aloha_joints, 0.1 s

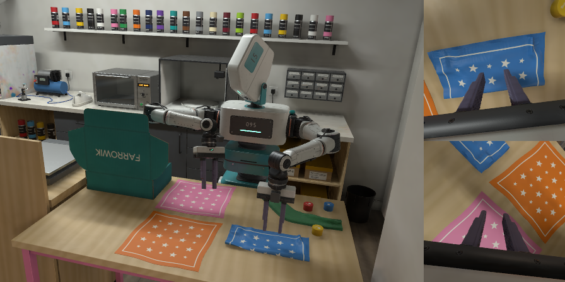R joints 103 45 -95 126 -101 76 44, 445 -114 113, 38 15 -91, 61 -78 13, 37. L joints 97 22 -100 61 -82 85 -142, 601 172 64, 4 0 -100, 0 100 0, 43. Torso joints 317. Base. Camera 1704 224 747, -92 -24 -32, -27 96 4
[1.700, 0.389, -1.752, 1.068, -1.430, 1.485, -2.471, 0.34, 1.806, 0.777, -1.656, 2.200, -1.765, 1.334, 0.774, 0.29, 0.317, 0.000, 0.000, 0.000]

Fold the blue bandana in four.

[1.686, 0.362, -1.751, 1.023, -1.422, 1.494, -2.489, 0.34, 1.825, 0.846, -1.657, 2.214, -1.680, 1.344, 0.578, 0.29, 0.318, 0.000, 0.000, 0.000]
